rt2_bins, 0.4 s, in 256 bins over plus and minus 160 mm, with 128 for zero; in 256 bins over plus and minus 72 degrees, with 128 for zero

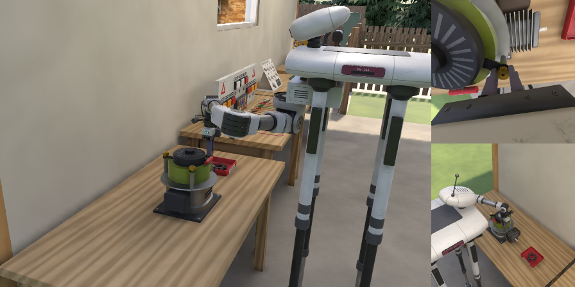R 566 38 229, 0 1 -100, 7 -100 -1, 23. Base. Camera -16 1576 850, 32 -89 -33, -94 -35 3

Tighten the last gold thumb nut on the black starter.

0 128 128 128 128 128 106 227 128 128 128
